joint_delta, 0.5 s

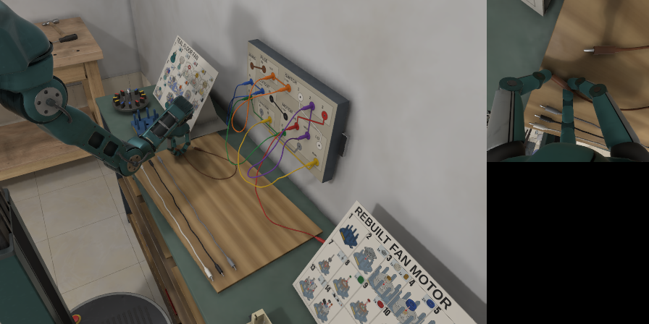R joints -28 26 80 37 -86 119, 467 284 875, 0 3 -100, 5 -100 -3, 21, tips 0 -39 153, 7 4 153, -8 5 153. Torso joints 724. Base. Camera 120 -834 1766, 38 67 -63, 88 -48 2

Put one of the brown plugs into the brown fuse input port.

R535478514576514465499t500498498i498499499m501499500 B500500500
